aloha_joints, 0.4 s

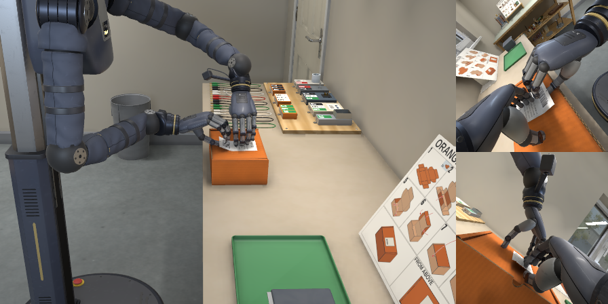R joints -4 14 -55 105 -77 -56 81, 448 -18 942, 73 -4 -68, 68 4 73, 18, tips 16 29 123, 21 63 125, 4 63 125, -13 64 122, -27 65 109. L joints 64 29 -89 87 89 -48 -38, 494 15 936, 0 3 -100, -3 100 3, 65, tips 15 -7 124, 21 -86 126, 4 -87 125, -13 -88 122, -28 -89 109. Torso joints 836. Base. Camera 361 -1421 1505, 7 92 -40, 100 -6 3
[1.118, 0.500, -1.545, 1.514, 1.549, -0.835, -0.663, 0.67, 0.015, -0.007, 0.124, 0.021, -0.086, 0.126, 0.004, -0.087, 0.125, -0.013, -0.088, 0.122, -0.028, -0.089, 0.109, -0.067, 0.241, -0.957, 1.829, -1.352, -0.985, 1.422, 0.19, 0.016, 0.029, 0.123, 0.021, 0.063, 0.125, 0.004, 0.063, 0.125, -0.013, 0.064, 0.122, -0.027, 0.065, 0.109, 0.836, 0.000, 0.000, 0.000]

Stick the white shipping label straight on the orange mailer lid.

[1.117, 0.487, -1.557, 1.496, 1.537, -0.843, -0.654, 0.72, 0.015, -0.007, 0.124, 0.020, -0.089, 0.125, 0.004, -0.093, 0.126, -0.013, -0.088, 0.122, -0.027, -0.089, 0.109, -0.069, 0.242, -0.957, 1.833, -1.346, -0.985, 1.416, 0.23, 0.014, 0.026, 0.123, 0.021, 0.063, 0.125, 0.004, 0.063, 0.125, -0.013, 0.064, 0.122, -0.027, 0.066, 0.109, 0.835, 0.000, 0.000, 0.000]
